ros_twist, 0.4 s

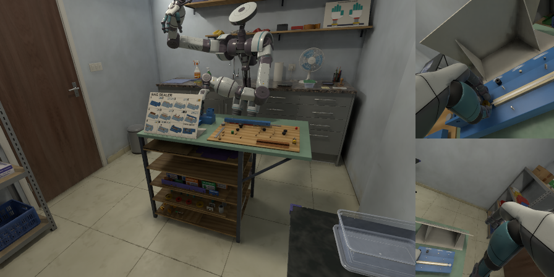R 649 -221 1495, 0 0 -100, 100 0 0, 119, tips 21 -14 152, 30 130 154, 6 130 155. L 624 -15 913, -1 1 -100, -92 -39 0, 12, tips 21 -43 153, 33 -75 155, 9 -75 154. Base. Camera 1834 1043 1395, -70 -58 -41, -63 78 -4

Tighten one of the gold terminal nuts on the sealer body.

right_twist: {linear: {x: 0.000, y: 0.000, z: 0.000}, angular: {x: 0.00, y: 0.00, z: 0.00}}
right_gripper: {position: 0.119}
right_thumb: {thumb_x: 0.000, thumb_y: 0.000, thumb_z: 0.000}
right_index: {index_x: 0.000, index_y: 0.000, index_z: 0.000}
right_middle: {middle_x: 0.000, middle_y: 0.000, middle_z: 0.000}
left_twist: {linear: {x: 0.003, y: 0.000, z: -0.001}, angular: {x: 0.00, y: 0.00, z: -0.29}}
left_gripper: {position: 0.000}
left_thumb: {thumb_x: 0.001, thumb_y: -0.005, thumb_z: -0.001}
left_index: {index_x: -0.003, index_y: 0.002, index_z: -0.003}
left_middle: {middle_x: -0.001, middle_y: 0.003, middle_z: -0.002}
cmd_vel: {linear: {x: 0.000, y: 0.000}, angular: {z: 0.000}}
